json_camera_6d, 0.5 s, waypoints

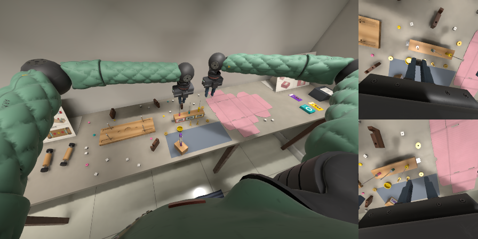R 195 -163 779, 0 65 76, 97 -18 16, 31. L 15 -113 739, -6 51 86, 95 -23 20, 13. Base. Head -17 49. Camera 695, 0 -65 -76
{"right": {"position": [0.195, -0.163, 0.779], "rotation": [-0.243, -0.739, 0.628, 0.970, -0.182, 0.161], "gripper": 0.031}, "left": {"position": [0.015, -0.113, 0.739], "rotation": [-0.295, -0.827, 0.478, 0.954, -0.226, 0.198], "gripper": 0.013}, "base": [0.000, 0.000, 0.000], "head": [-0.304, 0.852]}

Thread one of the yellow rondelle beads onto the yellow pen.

{"right": {"position": [0.316, -0.138, 0.787], "rotation": [-0.092, -0.757, 0.647, 0.996, -0.068, 0.061], "gripper": 0.031}, "left": {"position": [0.122, -0.154, 0.774], "rotation": [-0.295, -0.829, 0.475, 0.954, -0.228, 0.195], "gripper": 0.009}, "base": [0.000, 0.000, 0.001], "head": [-0.303, 0.852]}
